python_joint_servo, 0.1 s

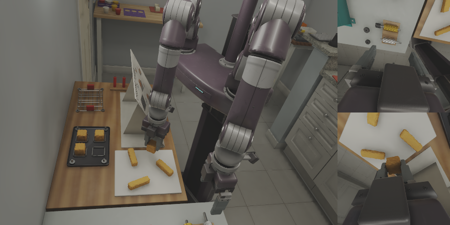R joints -44 47 28 93 1 12 11, 323 70 100, -1 0 -100, 55 -84 0, 39. L joints 37 23 30 102 0 26 -60, 344 404 226, -1 0 -100, -40 -92 1, 94. Torso joints 894. Base. Camera 753 642 822, -51 -61 -61, -83 54 15
right.servo_j([-0.775, 0.823, 0.494, 1.617, 0.012, 0.213, 0.186])
right.gripper.move(0.039)
left.servo_j([0.646, 0.397, 0.532, 1.772, -0.005, 0.447, -1.056])
left.gripper.move(0.094)
torso.move(0.894)
base.move(0.000, 0.000, 0.000)

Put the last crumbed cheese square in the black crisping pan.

right.servo_j([-0.726, 0.862, 0.459, 1.554, 0.017, 0.273, 0.299])
right.gripper.move(0.037)
left.servo_j([0.647, 0.395, 0.533, 1.774, -0.005, 0.445, -1.057])
